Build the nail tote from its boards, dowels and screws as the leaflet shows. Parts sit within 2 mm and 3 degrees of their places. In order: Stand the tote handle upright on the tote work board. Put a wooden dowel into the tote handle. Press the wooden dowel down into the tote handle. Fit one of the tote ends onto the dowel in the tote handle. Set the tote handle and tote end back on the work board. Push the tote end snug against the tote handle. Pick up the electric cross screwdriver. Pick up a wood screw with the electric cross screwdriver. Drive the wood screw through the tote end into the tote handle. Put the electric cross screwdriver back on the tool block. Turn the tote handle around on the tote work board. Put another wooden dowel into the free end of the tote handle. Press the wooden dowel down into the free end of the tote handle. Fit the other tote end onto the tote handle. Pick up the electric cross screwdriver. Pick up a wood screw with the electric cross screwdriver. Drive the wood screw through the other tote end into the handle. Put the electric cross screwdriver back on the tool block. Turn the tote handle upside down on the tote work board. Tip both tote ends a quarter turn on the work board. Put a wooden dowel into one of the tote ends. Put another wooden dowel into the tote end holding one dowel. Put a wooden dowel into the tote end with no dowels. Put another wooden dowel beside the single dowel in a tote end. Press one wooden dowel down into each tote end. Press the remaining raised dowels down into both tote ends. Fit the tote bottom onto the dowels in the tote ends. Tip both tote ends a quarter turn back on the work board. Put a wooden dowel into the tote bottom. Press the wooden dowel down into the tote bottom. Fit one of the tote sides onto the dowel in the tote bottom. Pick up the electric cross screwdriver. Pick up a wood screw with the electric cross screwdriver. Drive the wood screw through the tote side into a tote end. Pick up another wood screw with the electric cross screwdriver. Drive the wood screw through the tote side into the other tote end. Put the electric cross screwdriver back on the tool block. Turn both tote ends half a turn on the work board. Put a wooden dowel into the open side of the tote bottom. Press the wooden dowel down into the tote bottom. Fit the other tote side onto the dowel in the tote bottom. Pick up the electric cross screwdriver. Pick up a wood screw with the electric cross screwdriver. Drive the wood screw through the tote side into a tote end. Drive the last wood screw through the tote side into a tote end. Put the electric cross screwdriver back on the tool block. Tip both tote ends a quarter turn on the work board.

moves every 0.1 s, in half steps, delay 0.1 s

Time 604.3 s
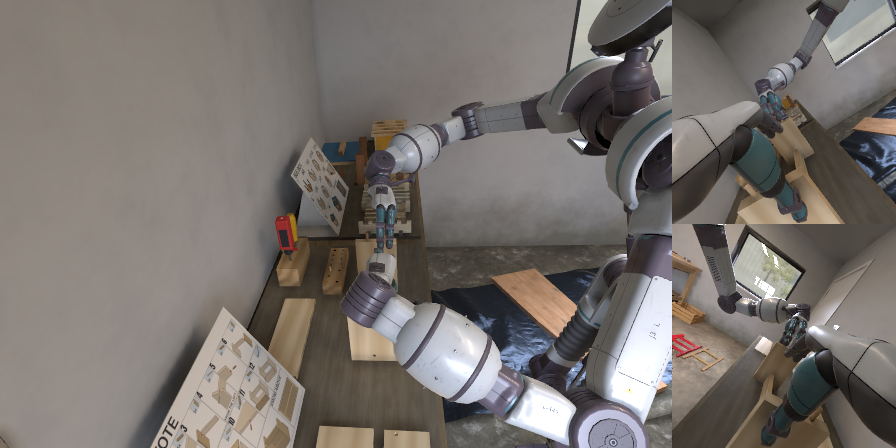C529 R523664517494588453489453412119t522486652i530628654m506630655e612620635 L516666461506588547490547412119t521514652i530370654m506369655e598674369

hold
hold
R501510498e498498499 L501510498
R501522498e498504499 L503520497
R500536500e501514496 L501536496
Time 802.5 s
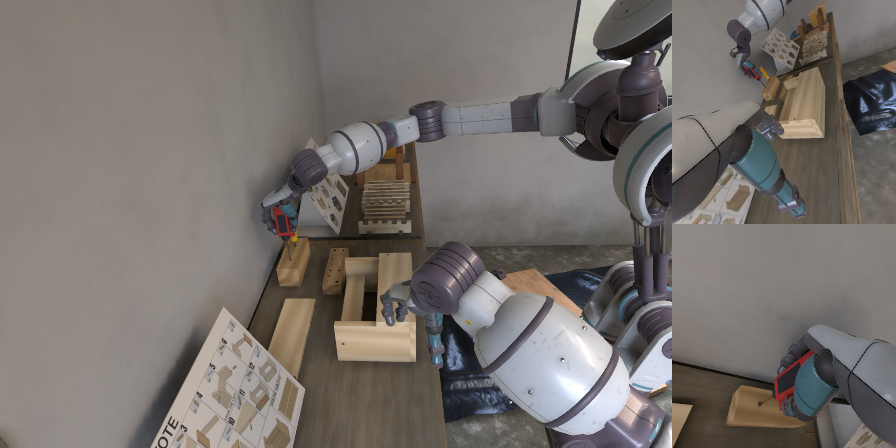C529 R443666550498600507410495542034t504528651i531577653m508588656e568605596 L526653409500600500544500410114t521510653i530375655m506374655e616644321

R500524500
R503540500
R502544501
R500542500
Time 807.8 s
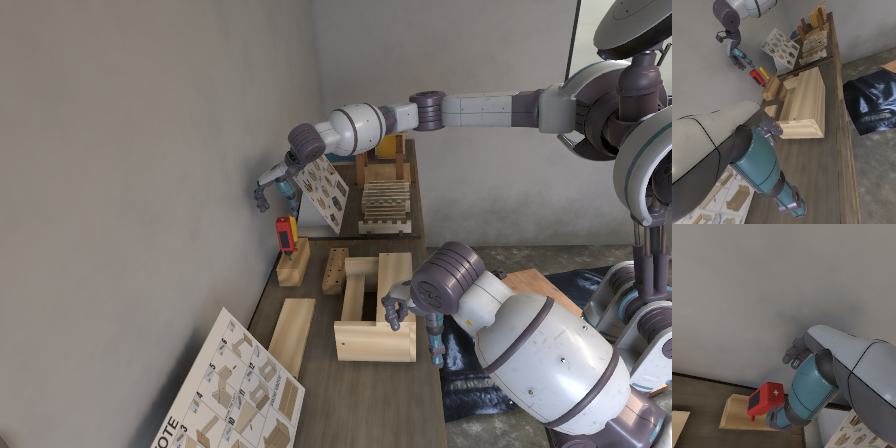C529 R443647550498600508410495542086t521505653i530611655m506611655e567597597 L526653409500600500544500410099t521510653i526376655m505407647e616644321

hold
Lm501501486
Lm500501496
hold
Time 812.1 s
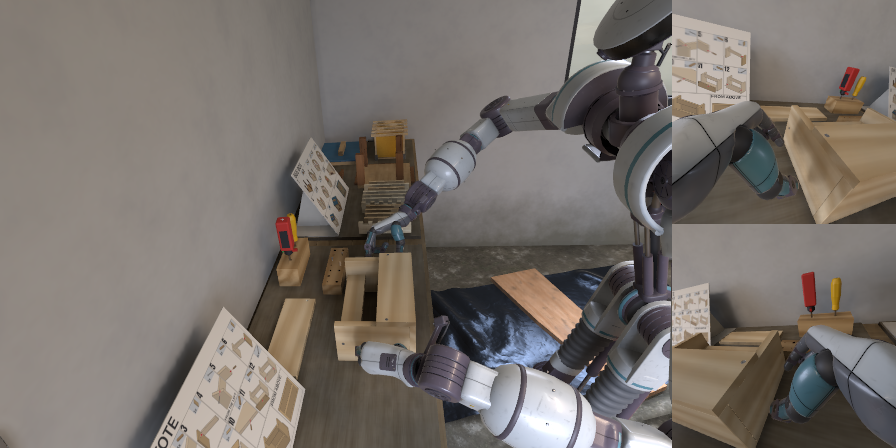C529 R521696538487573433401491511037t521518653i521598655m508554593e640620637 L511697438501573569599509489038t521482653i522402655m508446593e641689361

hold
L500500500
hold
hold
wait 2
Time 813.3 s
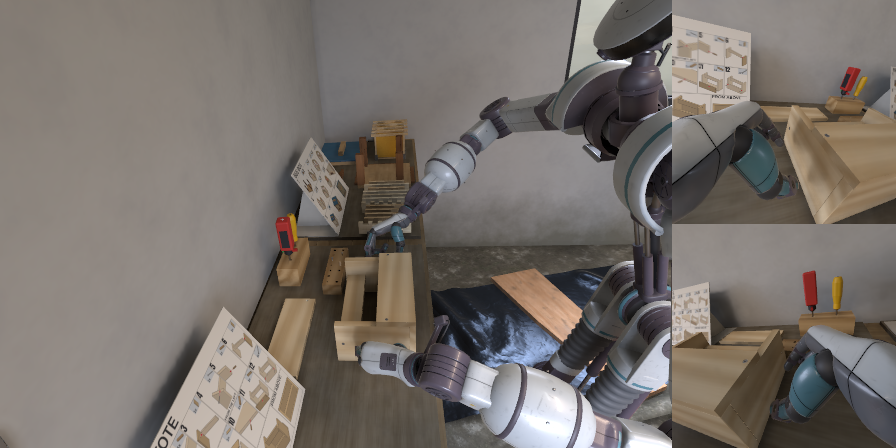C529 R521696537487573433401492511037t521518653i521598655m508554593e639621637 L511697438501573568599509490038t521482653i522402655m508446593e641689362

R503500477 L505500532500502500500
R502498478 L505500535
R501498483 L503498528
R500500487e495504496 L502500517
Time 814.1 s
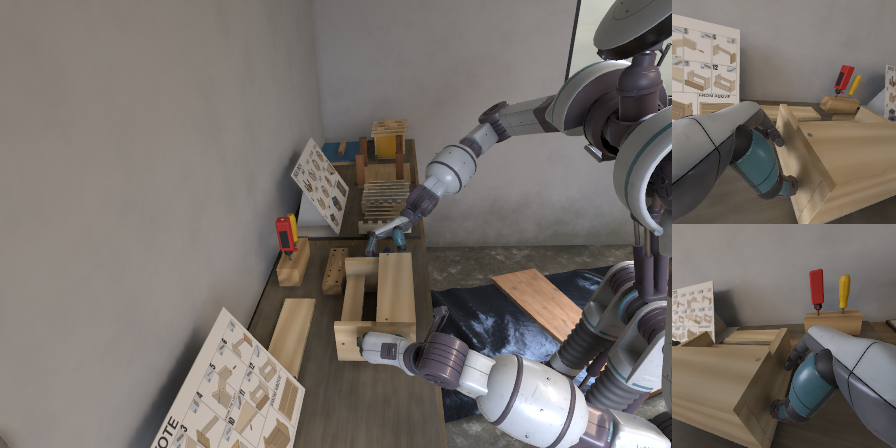C529 R522696532487573433401492511037t521518653i521598655m508554593e638624636 L512698446501573568599509489038t521482653i522402655m508446593e640692366

hold
R500502497 L500502503
R499500492 L501500508
R498500486 L500498513
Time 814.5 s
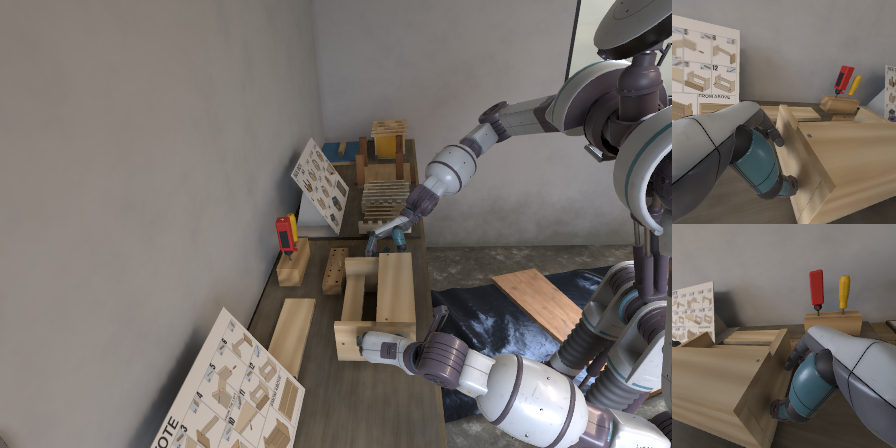C529 R522696531487573433401492511037t521518653i521598655m508554593e638624636 L512698446501573568599509489038t521482653i522402655m508446593e640691366

R497500485 L502500517
R498500480 L502500520
R499500476t502500500 L503500525
R498502470497498500500 L503500531t503500501
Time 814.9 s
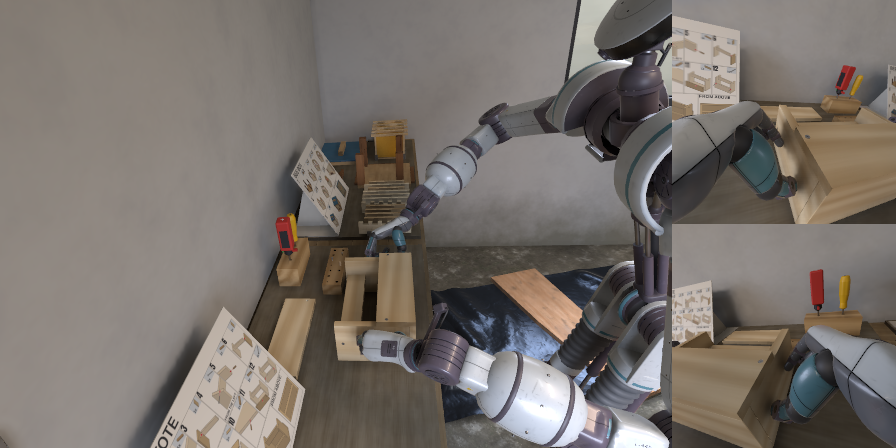C529 R521696531486574434401492512038t519518653i521597654m508554593e638625635 L512697447500574568599508490038t519482653i521402655m508446593e640692367

R498502465 L505500535i501500500
R499502463t505500500 Lt505501501
Ri501501501 L506502533t507502501
Rt507500501i501501501 Lt508503500
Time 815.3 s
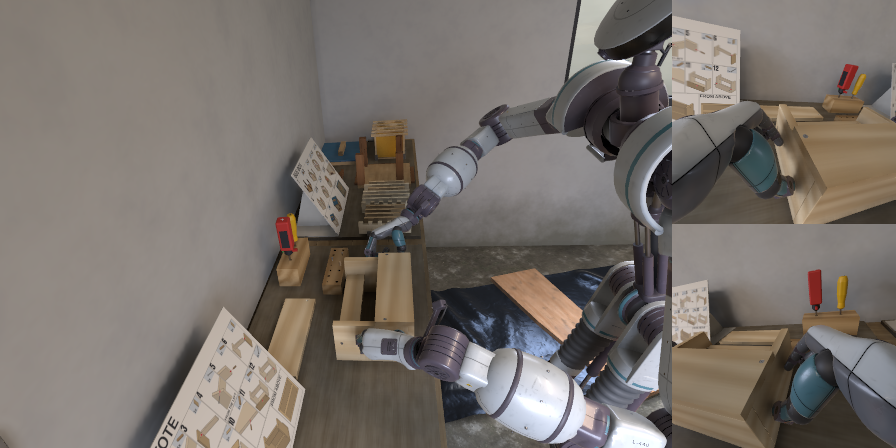C529 R521696531485575435401492514038t517518653i521598654m508554593e639627635 L512697447500574567599507492037t517480653i521400654m508446593e640693369

Rt508500501 Lt509503500i502502500
Rt509499501 Lt510504500i502503500
Rt510499501 Lt511504501
R500502464t511499501i502501501 L508500532t512504501
R500498464 L508496532t513504501i502504500
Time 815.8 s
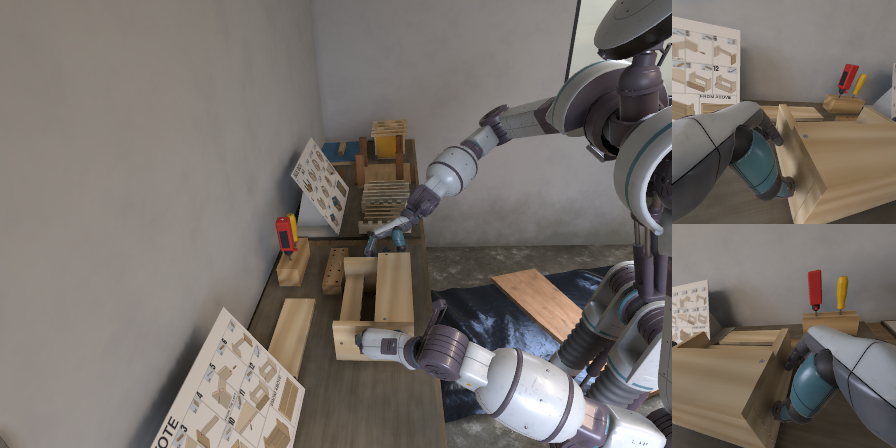C529 R521696531485575435401492514037t517518653i521598655m508554593e639627635 L511697447499575567599508492038t517481652i521400654m508446593e640693369

R500492464t512498501 L508490532t514504501
R500482464t513498501 L508480532506508499500i502504501
R500470462493492497500t514498501 L508472532507508495500t515504501i503504501
R500462462490492490500t515497501 L507466529504508488500t516503501
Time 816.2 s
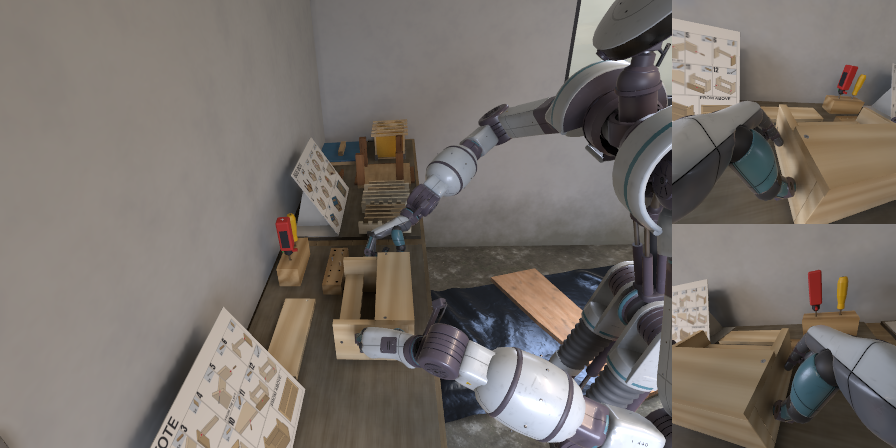C529 R521695531485575436401492514037t517519653i521599655m508554593e638626635 L511696448499575567599508492038t518482653i521401654m508446593e639693368

R499460463491492482500t516496501 L507468529503508480500i503504501
R497462462492494475500t518495500i503499500 L506468531503508471500t517503501
R495460465490494471500 L503468531502506466500t517503501
R493460464489494468500t520495500i503499500 L501466531502506466500t518503501
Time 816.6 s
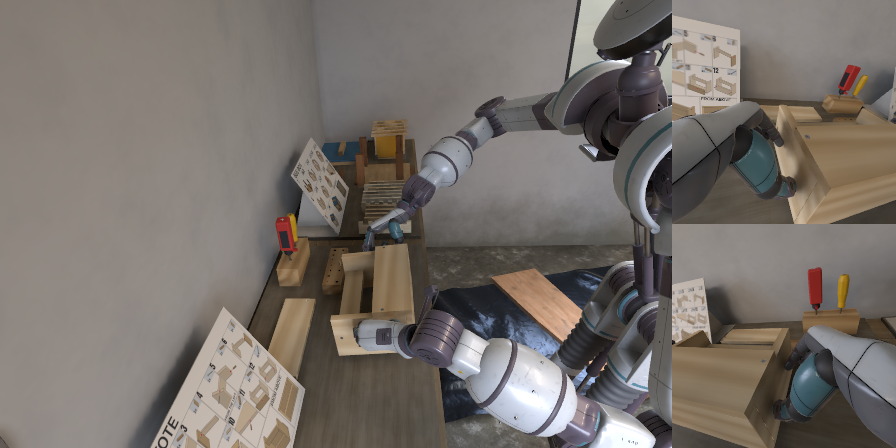C529 R520689531494575434401505514037t516520653i521599655m508554593e634618636 L511689447508575566600496492038t518482653i521401655m508446593e631690367

R493462464489494468500 L501468531502506466500t519503500
R493466464489494468500t521495501e448482489 L501472531502506466500t520503500
R493470464488496470500t522495501 L501474531502506466500
R493474464488496470500t522495501i503498501 L501480531502504466500t521503500
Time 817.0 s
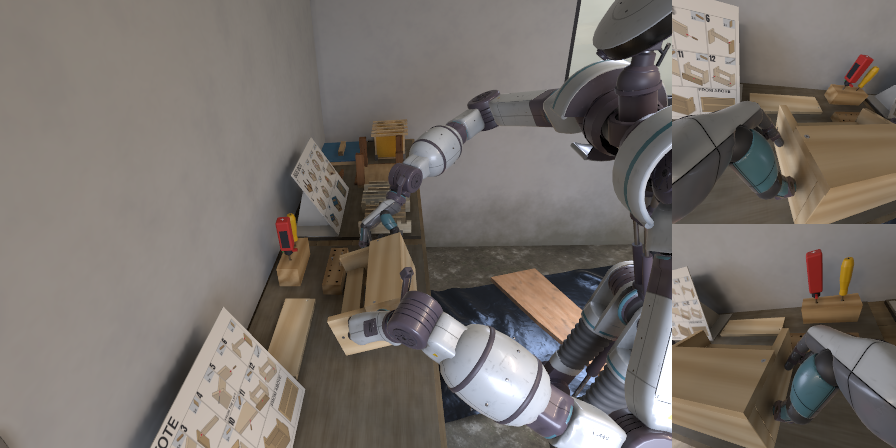C529 R520683531511573432405527514037t517519652i521599654m508554593e626612636 L510683448525572564596474492038t518482653i521402655m508446593e616686365

R493478464489496468500t522495501 L502484530502504466500i504504500
R493480464491496470500 L503488531502504466500t521504500
R492482462491498470500t523494500i504497500 L501488531504502467500
R493486464491500470500 L501490531504502467500i504505500
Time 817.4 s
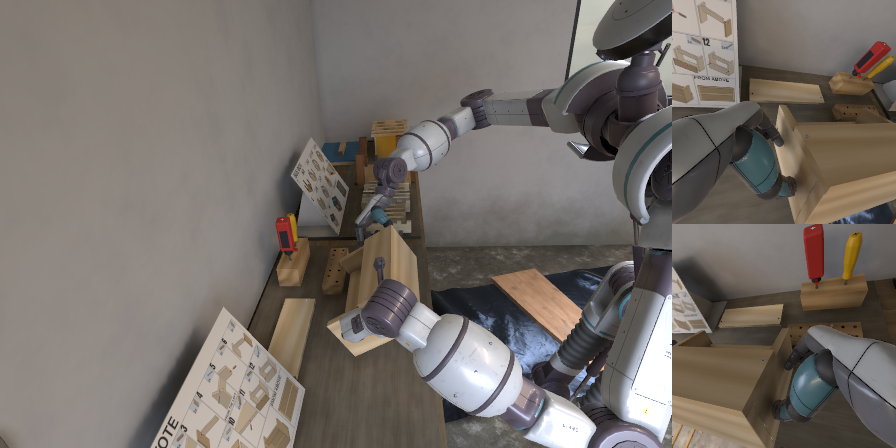C529 R519679531527566430413548512037t518519653i521599655m508554593e619610634 L509680447541566562588452493038t519482653i521401655m508446593e604682367

R492488465489500468500t523493500 L501492531502502466500e449480518
R492490465489500468500 L502494532502502466500e448468501
R493492464489500468500 L501496531502500466500t521504501e451462491
R494494462491500470500 L502500530502500466500e453464491
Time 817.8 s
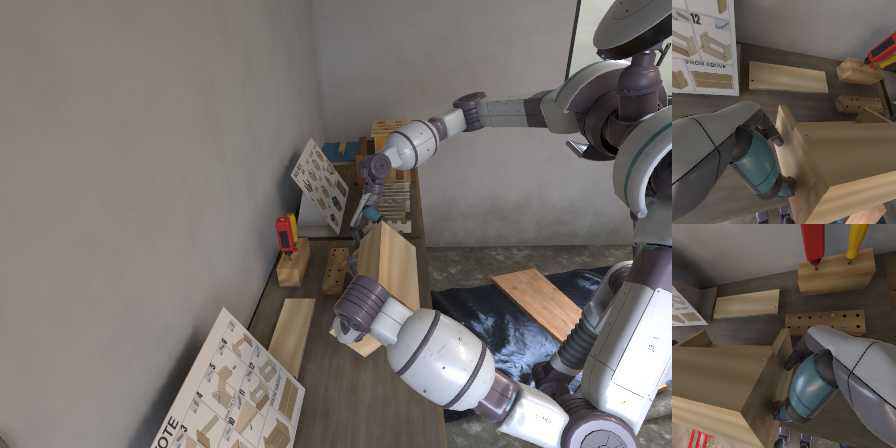C529 R517677531541556428426567510038t519518653i521598654m508554593e611611630 L508678448556556561574433493038t519482653i521401654m508446593e593676367

R494494462492500468500t523494501 L502498530501500467500t522504501i505506501e455464495
R493496464492500468500i504497501 L503500531501500467500e457464496
R495498465492500468500 L502502532501498467500e460466499
R493502464492500468500t523494500 L501504531501498467500t522505500i505507500e460468501
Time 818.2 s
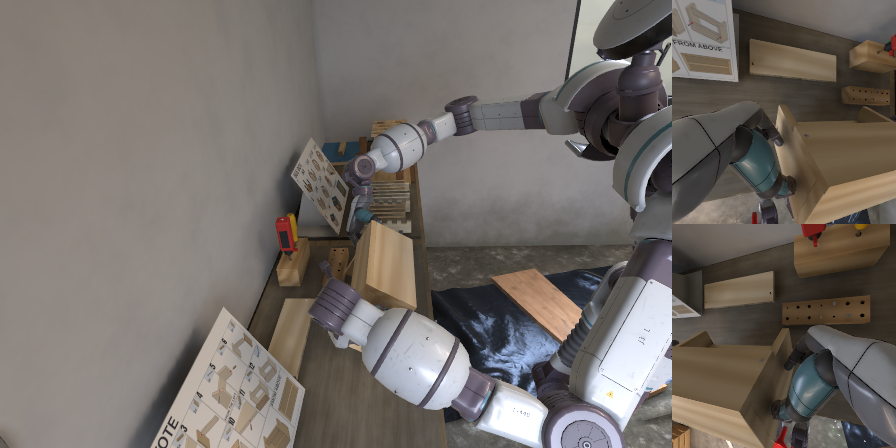C529 R516676531552543426444582508037t519519653i521599654m508554593e603612625 L507678448568543560557418495037t518481653i521400655m508446593e583666364

R493502464494502469500 L501504531501498467500e462470506
R493502464494502469500t524493499i505497501 L502504530499498469500t522506500i505508500e462470508
R496504463494502469500i505497501 L503508531499496469500e466472511
R496506463494502469500t524493500 L503508531499496469500t522506499e466474514
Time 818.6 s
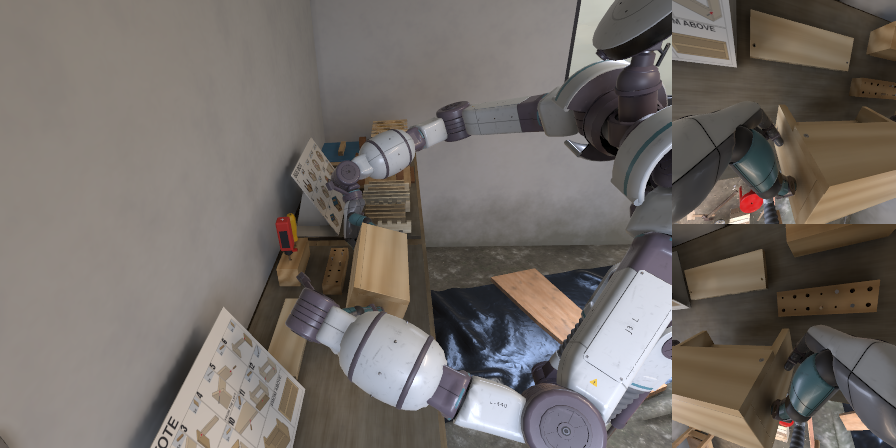C529 R515678531561528425463593505037t520519653i521599655m508554593e595615619 L505679448576528559537407497037t519481653i521401655m508446593e575658363

R496508463494502469500t524492500 L503510531499496469500t522505499e466476516
R496510463494502472500 L503510531500498472500t523505500e470478515
R498508465496502476500i505497500 L505510532500498477500e474478513
R500506464497502485500 L508506532500498484500i506508500e482484509
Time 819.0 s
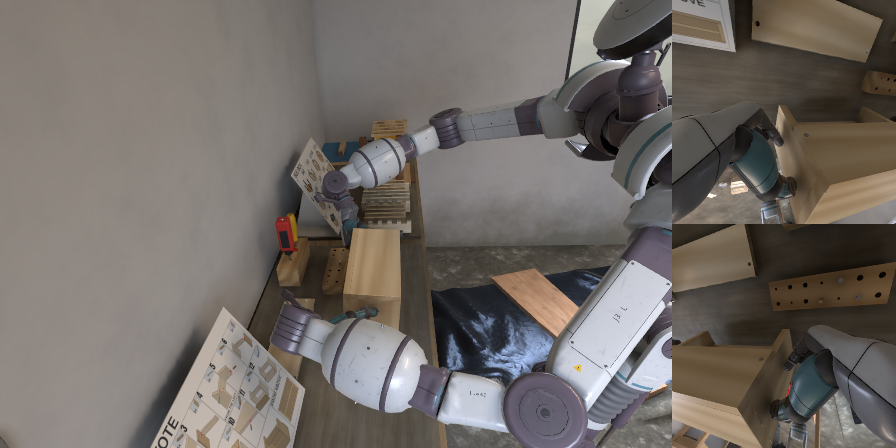C529 R513680531565512425484599502037t521518653i521598655m508554593e588618612 L504681448580512559516401499038t519482652i521401655m508446593e568652364

R502502463498502493500 L511502532i506508500e489490504
R504498463 L511498532t523505500e496498502
R504492463500502500500 Li505508500
R504490463
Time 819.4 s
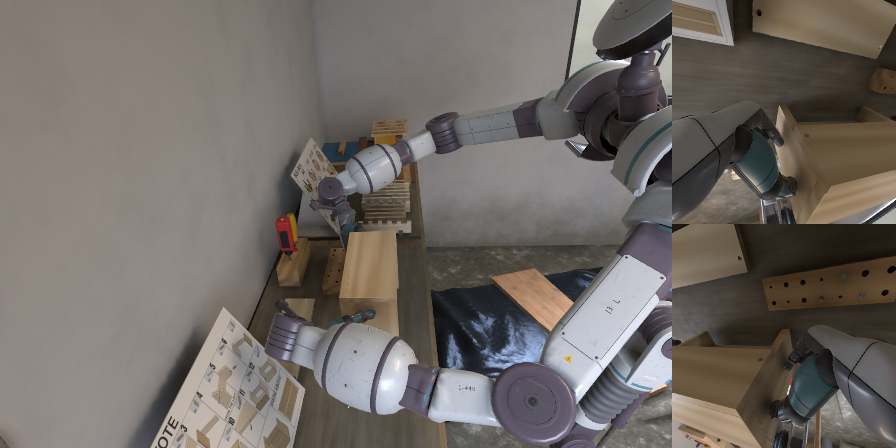C529 R513682531565506425492600501038t521517653i521598654m508554593e585620609 L504683448581506559508400499038t520482653i521401655m508446593e565649364

hold
Ri505498501 Lt523504500
hold
hold
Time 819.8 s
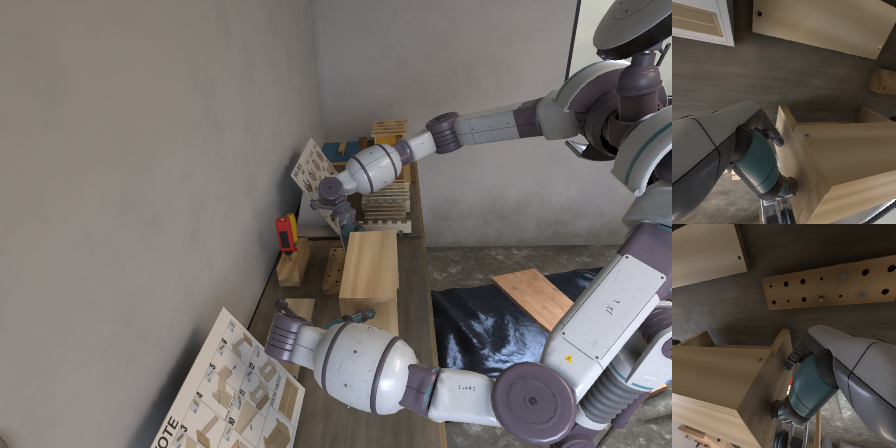C529 R513681531565506424492600501038t521517653i522598655m508554593e585620610 L504683448581506559508400499038t520483653i521402654m508446593e565648364

L512494533t523504500
R504494463 L512496533t524504500
R504500463i504498501 L509500533500500503500e496498505
R504506463500502503500t523493499 L509504533t524503500e493492502
R504510463499502504500i504499500 L509508533500500503500e494492498
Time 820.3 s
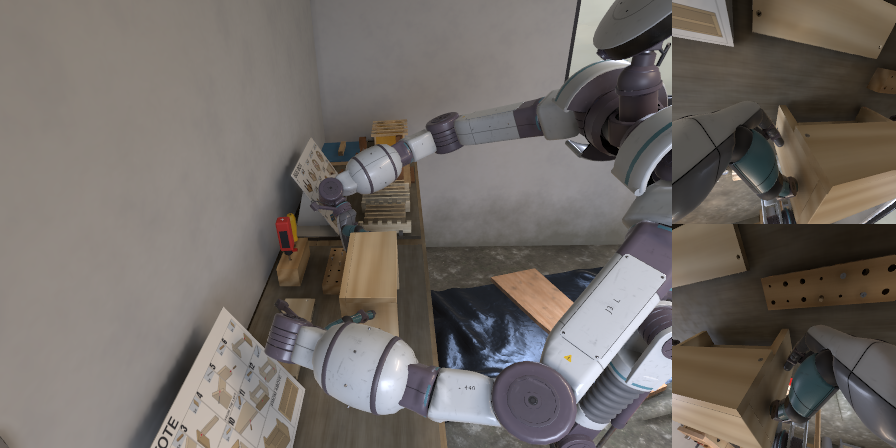C529 R513682531565506425492600501038t521518653i522598655m508554593e585621609 L504683448581507558509400499039t521483653i521402654m508446593e565648364

R504510463i504499500 L512510533e500498497
R504508463t523494500 L512508533500498503500
R502500463 L512504533
R502502463i504501501 L509504533t524502500i505507501
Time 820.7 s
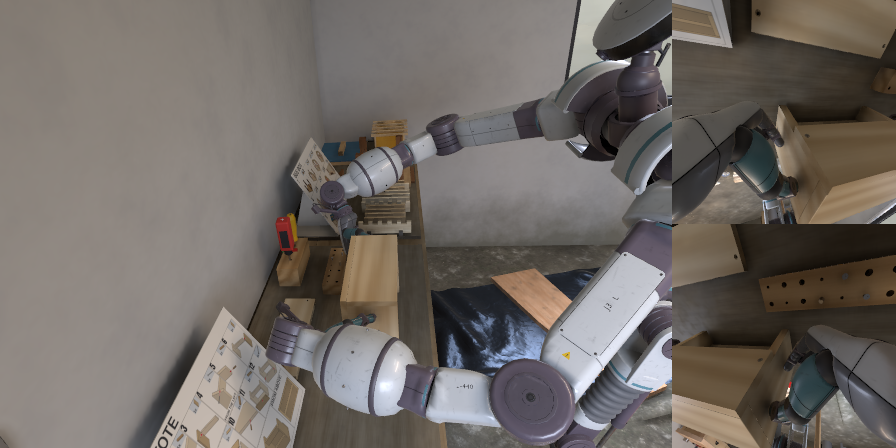C529 R514685531565507425490600501039t522516653i522596654m508554593e586622609 L504686447582507557510400499039t521484653i521403654m508446593e564646363

R502502463 L511504534t524501500i505506501
Rt523498500 Lt524499500i505504501
Rt522499500i503505501 Lt524497499i505502500
Rt522501500i503506501 Lt524496499i505500500
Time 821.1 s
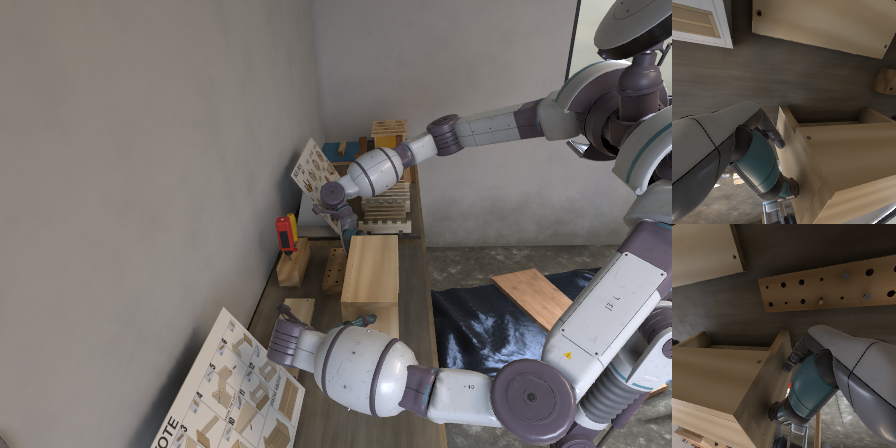C529 R514686531565507425490599501040t522513653i522594654m508554593e586622609 L504687447581508557510401499040t521487654i522407655m508446593e565646363

Ri503507501 Lt524495499i505499501
Rt522502499i504508501 Lt524494499i505499501
Rt521503499i503509501 Lt523493499i504498501
R500498464t521501499i503511501 L508496535t523495499i504495501
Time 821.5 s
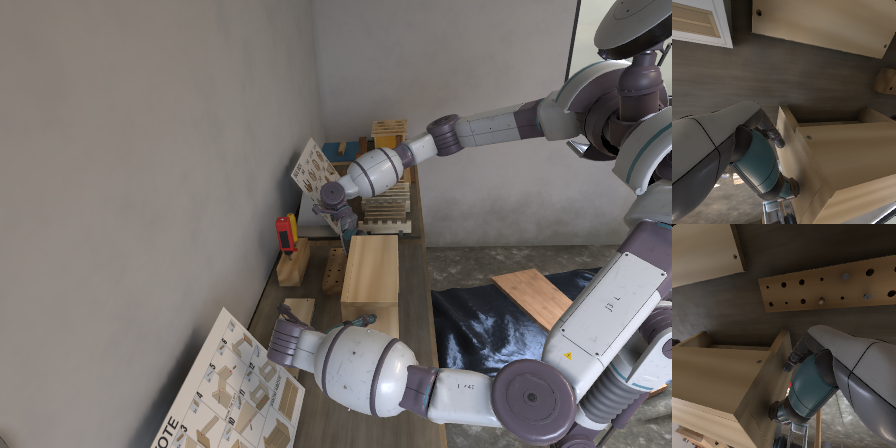C529 R514686531565507424490599501040t522514653i522594654m508554593e585622609 L504687447581508557511401499040t521487653i522406655m508446593e565647363

R502498468i504512501 L509498530t523494499i504495501
R501498473t521501500i504513501 L508498525i504494501
R502498481i503513501 L506498518i504494501
R503498487t519501500i503512501 L506498512i503493501
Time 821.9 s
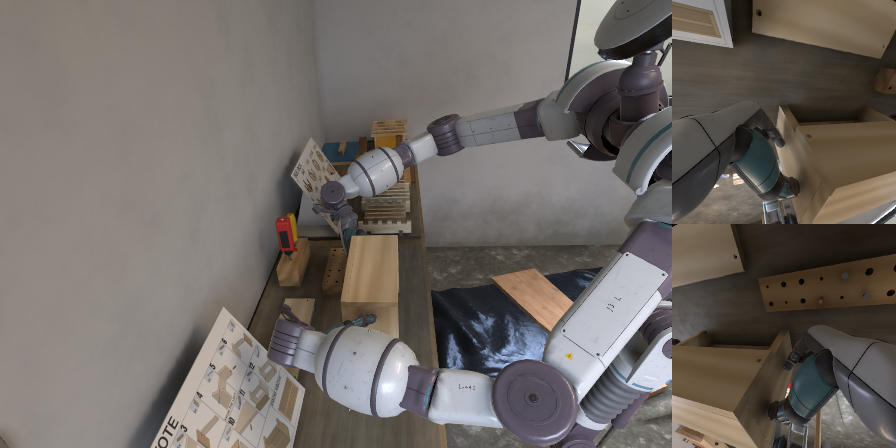C529 R514686531565507424490599501041t523515653i522599655m508554593e586622609 L504687447581508557511401498040t523485653i523404655m508446593e565646363

R502498494 L503498505t521495499i503492501
R500496503t504508500i500494500m501500499e501488506 L500498497t519495499i501492500
R502496514t499521497i500475497m501500497 L498498486t517495499i502495500
R501494524t497536493i501460493m501499496 L496496476t499498500i496501499
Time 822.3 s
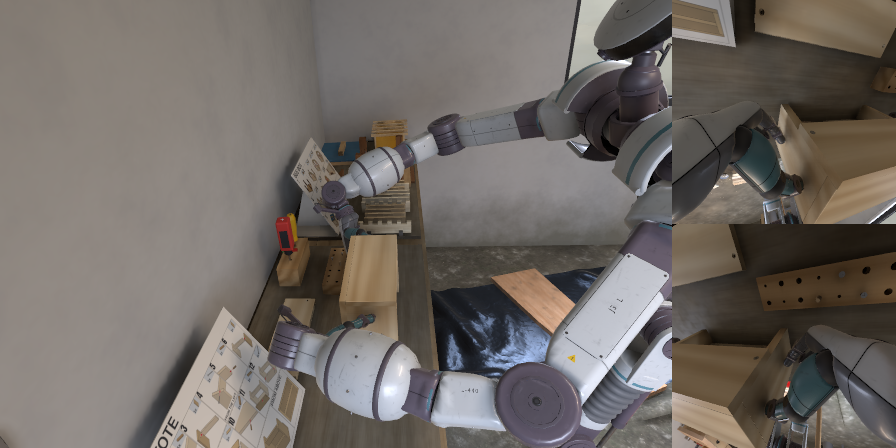C529 R515685532565506424490599499042t528517654i524604655m508554592e587622610 L504686445581507558511401497042t532484653i526396655m508446593e566647362

R503498531t498535490i503462490m500500496 L497496472t488501500i496503499e501484483
R503496528t496483502i497516502m500501503 L496496476t483503500e498480483
R503496515t496470505m500500503 L497498485t491498500i499503500e499484489
Rm500500503 L499500492t496501500i499502500
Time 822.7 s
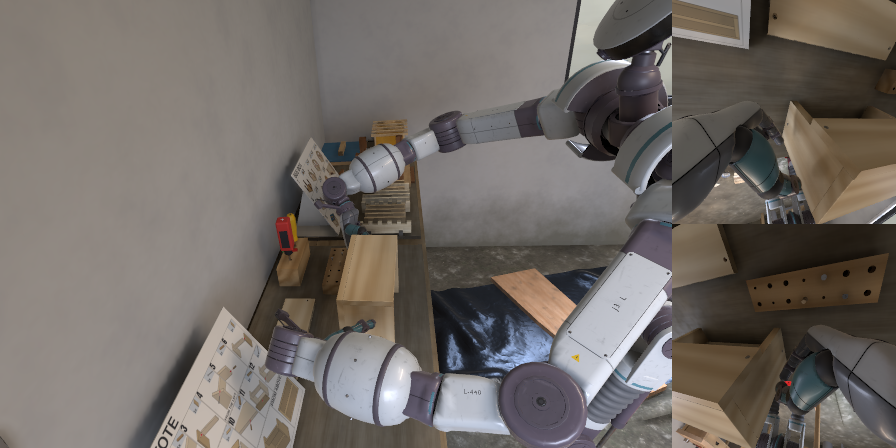C529 R515685538564507424490599501010t523537651i523581653m509554591e588621612 L504686441581508558511401499041t524483653i522398654m508446593e566644359

Rm499500501
hold
hold
hold
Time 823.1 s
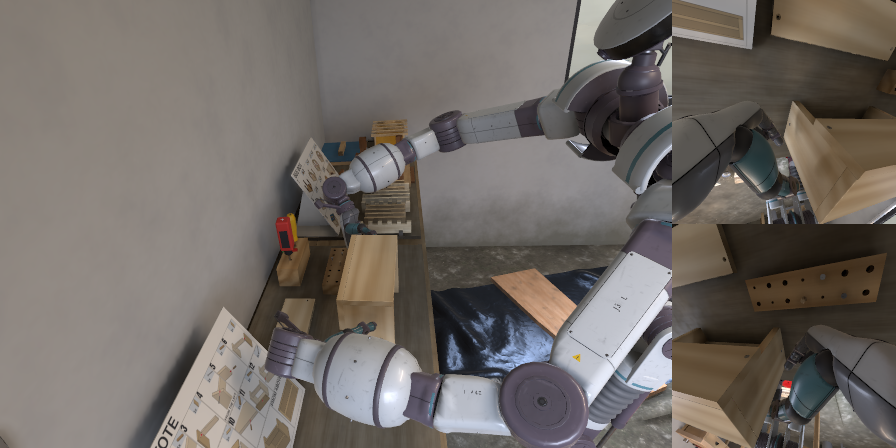C529 R515685538564507424490599501040t521516653i521600655m508554592e588620612 L504686440581508558510401499040t522484653i521400654m508446593e566643358

R504496501505500507500t500502500i500498500 L506496499501500508500t500499500i501502500
R510492500513502513500 L513494497501502518500t500492499i501508500m500500498
R523486500522506523500 L525488494502502532500t500498500i501502500m501500500
R533482501531508532500 L535484492503502544500t499500500i500499500
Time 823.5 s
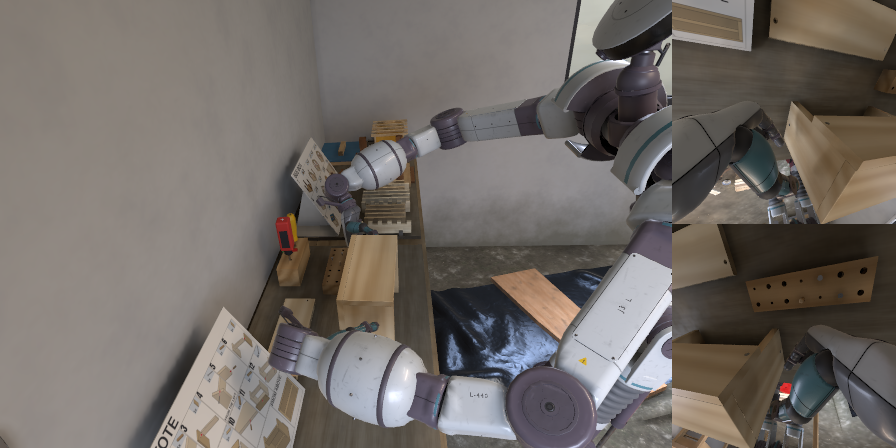C529 R516684538563515424485599507038t521518653i521599655m508554593e590619615 L505685440581514557518402499034t522480653i522404654m508446592e568643356

R540480501534508540500 L542480493504502552500m500500501
R541476500535508543500 L543478491505502558500t500502500
R542480498532508546500 L544480489505502558500
R542482498528506548500 L543482491505502558500
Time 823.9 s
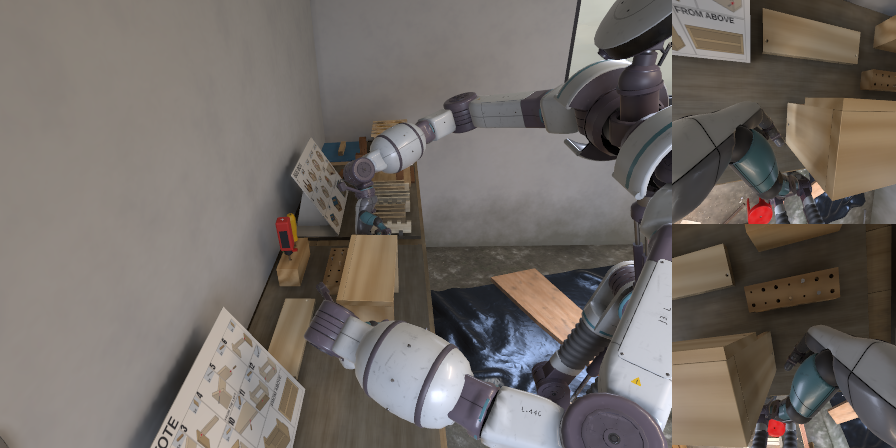C529 R523682538550548428460587530038t521518653i521598655m508554593e603609626 L512683438571541557553415496038t521482653i522402654m508446593e580641341

R542482498524504550500e573464543 L536484493505502558500
R540484499523502552500e571470536 L525488494505502558500
R531486499520498552500 L505492497505504558500
R520490501517494552500 L488498498505504558500
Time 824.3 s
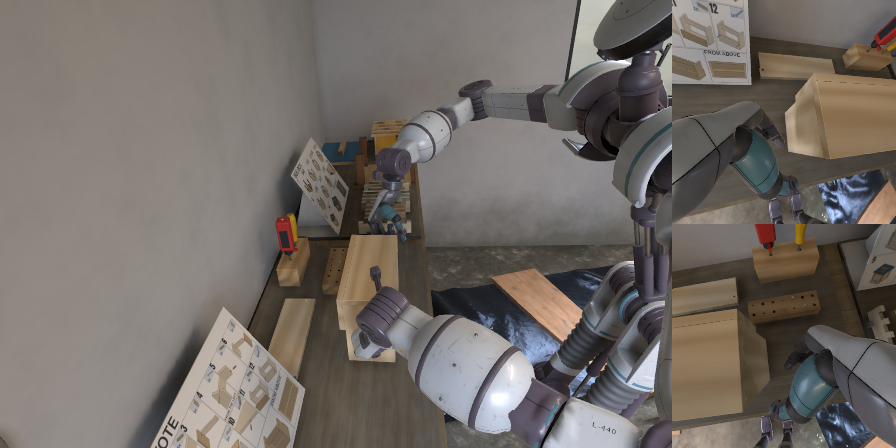C529 R530680538527574438434561544038t521518653i521598655m508554593e617602635 L517681437551565556582443492038t521482653i522401654m508446593e595636326

R503500503514492553500 L474506500505502558500e547488471
R486504504510490554500 L469510501505502558500e544492474
R475508506510486554500 L466508501506502559500
R472510509509484553500 L469512501506502559500
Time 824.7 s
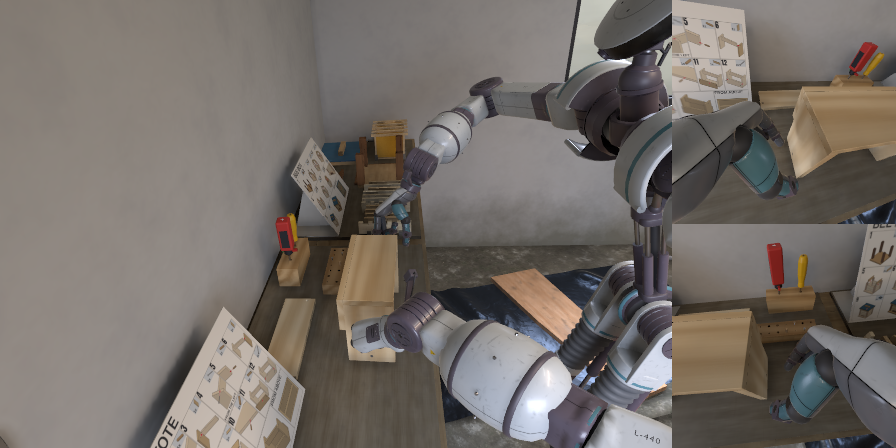C529 R529679539501585447415528544038t521518653i521598655m508554593e628602639 L511682437523579556597480489038t521482653i522401654m508446593e604633320

R470510509507480552500 L469510501506502559500
R468512511507478552500 L470512502506502556500
R468514511505474551500 L474512510505502548500
R470516509505472548500e524524502 L480510515503502538500
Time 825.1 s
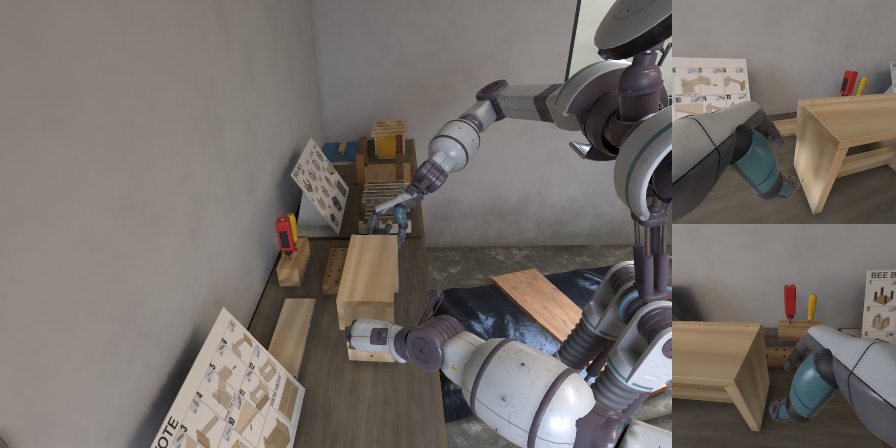C529 R522681541479584451405494531038t521518653i521598655m508554593e635606640 L504683437493580559597519486038t521482653i522401654m508446593e612636318

R472514503503476541500 L486506517501500524500
R475512496503482531500 L495506516501498511500
R483508489501490518500 L497502510502498504500
R490504487500496510500
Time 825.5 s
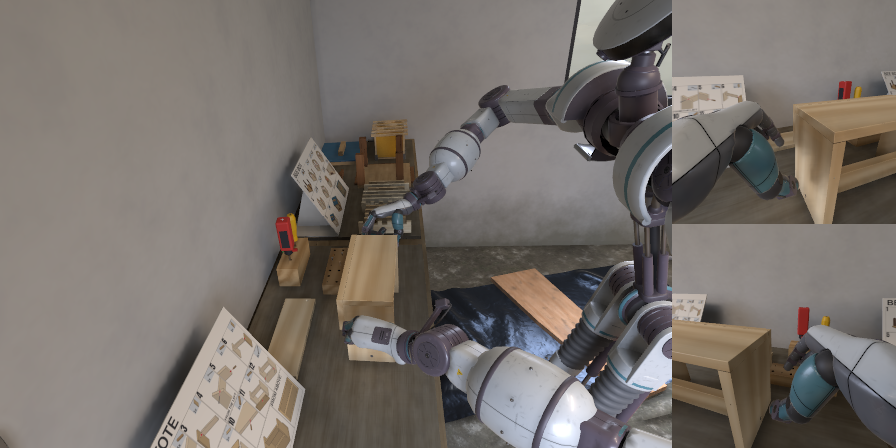C529 R517683540466579449406469515038t521518653i521598655m508554593e638611640 L502684441482578560593533486038t521482653i522401654m508446593e616645322

hold
hold
R499502502500500500500
hold
hold
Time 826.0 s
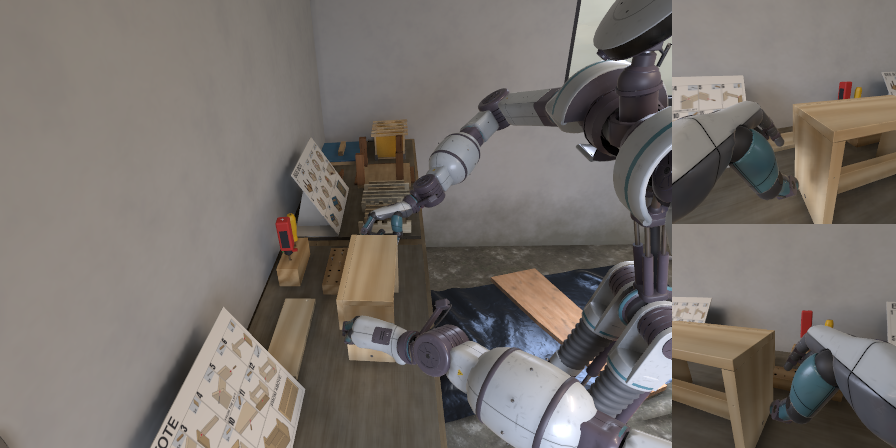C529 R516683539465578448407467514038t521518653i521598655m508554593e638614639 L502684440481578560593533486038t521482653i522401654m508446593e617646322

R499502492 L501500508
R499500482 L503500518
R499500473 L504500527
R497500472 L504500527
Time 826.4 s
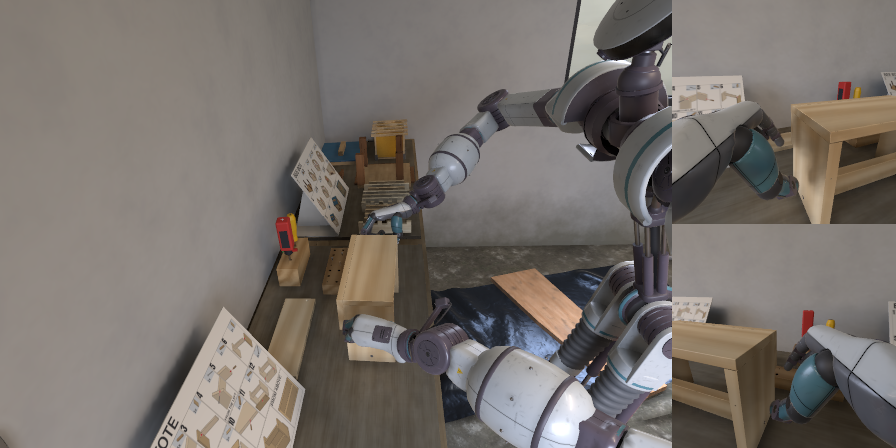C529 R516683537465578448407467514038t521518653i521598655m508554593e637614638 L502685442481578560593533486038t521482653i522401654m508446593e616648323

R498500478 L502500522
R498500486 L503500515
hold
R500500497
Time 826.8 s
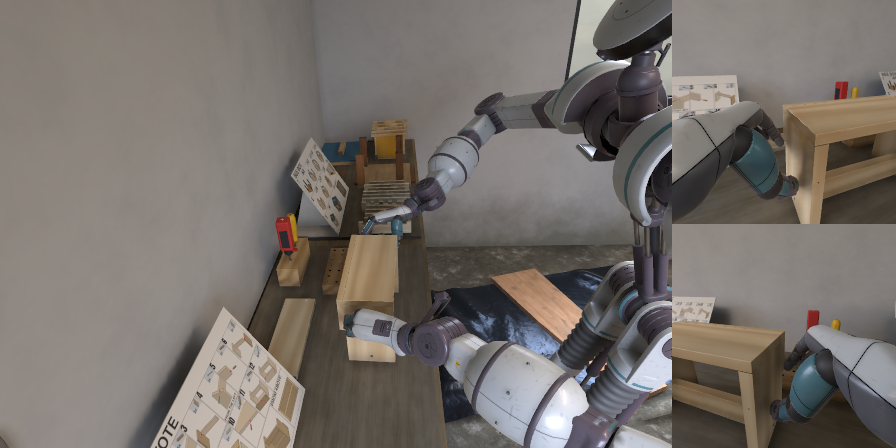C529 R516683533465578448407467514038t521518653i521598655m508554593e634616637 L502685447481578560593533486038t521482653i522401654m508446593e616651326

hold
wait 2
R500500497 L500500503
R499500492 L501500508
R498500486 L502500514
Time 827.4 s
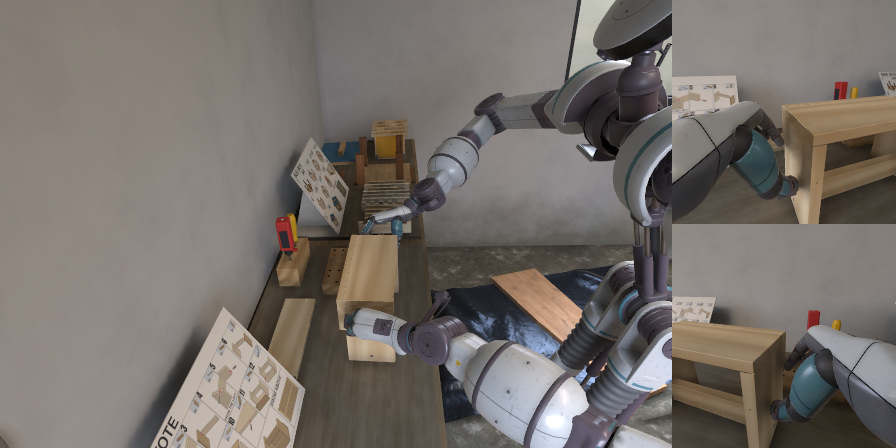C529 R515683532465578448407467514038t521518653i521598655m508554593e634617637 L503685447481578560593533486038t521482653i522401654m508446593e616652326

R497500485 L503500515
R498500483t501500500 L502500517
R498500478 L504500521
R496500473 L504500527
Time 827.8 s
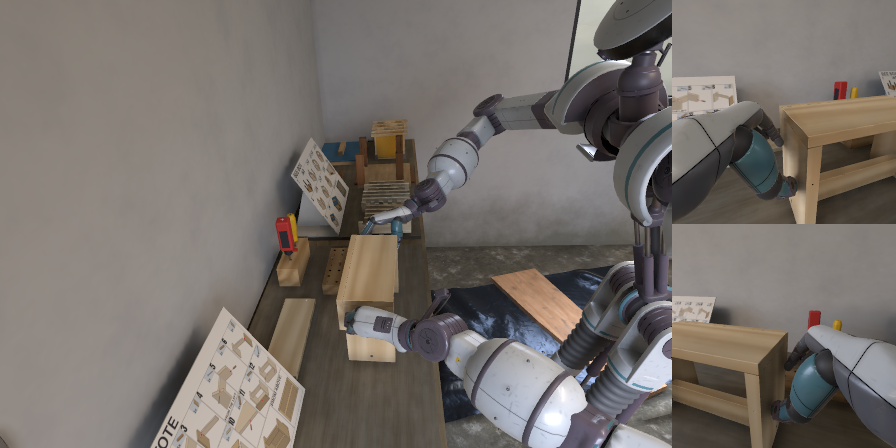C529 R515683531464578449407467515038t520518653i521598655m508554593e633617637 L503684448481578559594533487038t519483653i521402654m508446593e616653328

R497502469t503500501i501500500 L506502531t504499501i501500501
R498502468t505500501i501500500 L508502532
Rt506499501 Lt506500501
R498500468t507498500 Lt508501500
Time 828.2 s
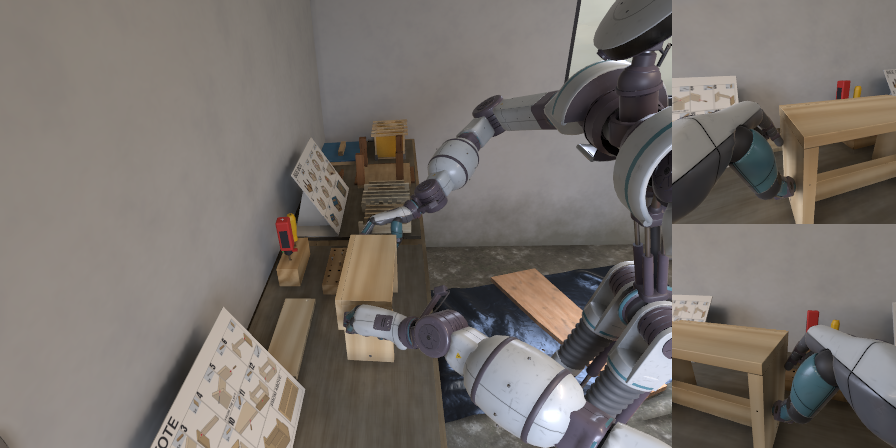C529 R515683531463579451407467517038t517519653i521599654m508554593e632618636 L502684449480579558594532489037t517481653i521401655m508446593e616656329

Rt508498500 Lt509502500i502502500
Rt509498500i502498500 Lt510502500i502503500
Rt510498501 L507502529t511502500
Rt511498501 L507500529t512502501
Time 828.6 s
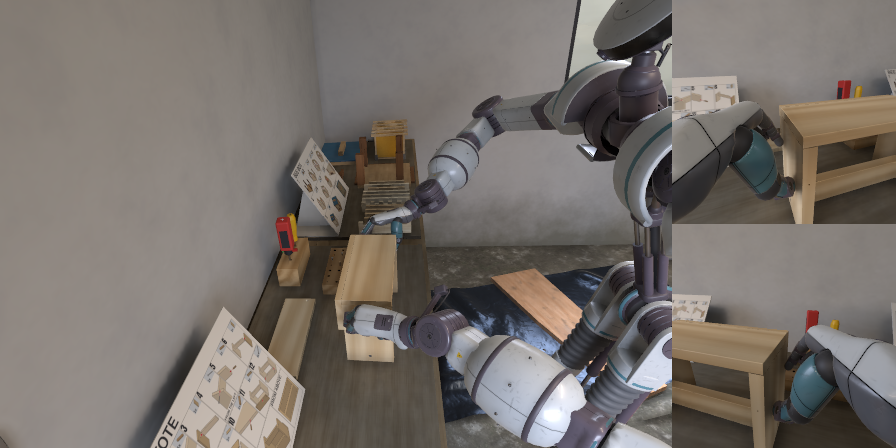C529 R515683531463579451407467517038t517518652i521599654m508554593e632618636 L502684449479579558594532489038t517482652i521401654m508446593e616656330

R499496469t512498501i502498501 L507496529t513502501
R499490469i502497501 L507492529
R499482469496490499500t513498501 L509482530504510498500t514501501i502503501
R499472469495490496500t514498501 L510474529504510495500t515501501
R499470466493490489500t515498501 L510470529503508490500t515501501
